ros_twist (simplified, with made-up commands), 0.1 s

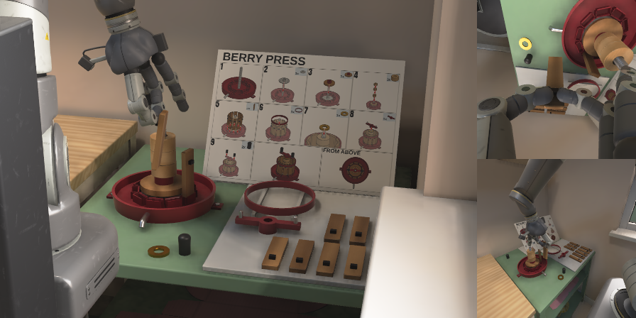R 512 -28 219, 1 -30 -95, 100 9 -2, 5, tips 0 -17 158, 30 102 174, 0 11 160, -30 95 176. Base. Camera -818 -510 683, 91 22 -36, 24 -97 1

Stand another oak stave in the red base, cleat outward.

twist: {linear: {x: 0.079, y: 0.155, z: -0.008}, angular: {x: -0.17, y: -0.09, z: 1.11}}
gripper: {position: 0.000}
thumb: {thumb_x: 0.000, thumb_y: 0.000, thumb_z: 0.000}
index: {index_x: 0.000, index_y: 0.000, index_z: 0.000}
middle: {middle_x: 0.000, middle_y: 0.000, middle_z: 0.000}
ring: {ring_x: 0.000, ring_y: 0.000, ring_z: 0.000}
cmd_vel: {linear: {x: 0.000, y: 0.000}, angular: {z: 0.00}}
